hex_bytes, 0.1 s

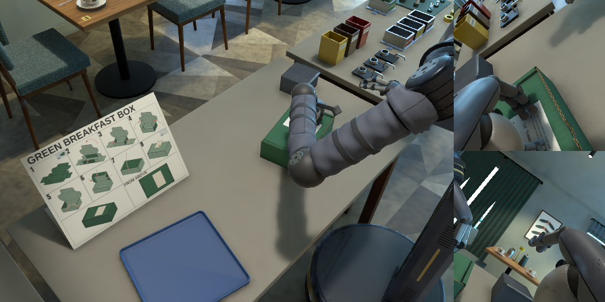R 484 910 1118, -69 57 44, -49 -82 31, 96, tips 15 -12 123, 24 106 124, 6 106 125, -10 40 66, -21 39 60. L 294 978 1058, -1 100 0, -54 -1 -84, 34, tips 15 -23 124, 23 -71 125, 6 -72 125, -10 -41 66, -21 -39 59. Base. Camera 1071, 0 72 69, 100 0 0

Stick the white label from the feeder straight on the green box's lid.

8008008008008008000008008008008008008008008008008008008008008008008008B078E80080080043380285E8018067B280A7F4787803800800800800800800800800800
